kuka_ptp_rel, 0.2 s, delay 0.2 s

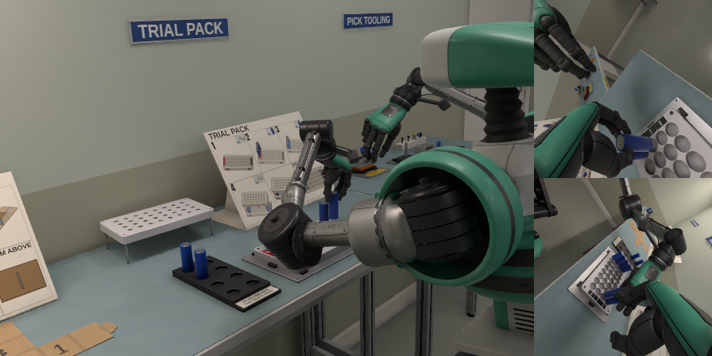R joints 78 70 -43 105 112 -82 -61, 491 -255 201, 34 1 -94, -1 100 0, 31, tips 15 24 124, 24 70 125, 6 70 126, -10 41 66, -21 39 59. L joints 78 7 -55 84 66 -77 -31, 537 -125 114, 28 1 -96, -2 100 1, 18, tips 15 -30 124, 24 -64 126, 6 -63 125, -10 -43 56, -22 -41 51. Torso joints 208. Base. Camera -276 846 529, 71 -65 -27, -69 -72 -6

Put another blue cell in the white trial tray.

R: PTP_REL {A1 0.02, A2 -0.07, A3 -0.03, A4 -0.04, A5 -0.05, A6 -0.02, A7 0.02}
R: GRIP(31.0)
L: GRIP(3.3)
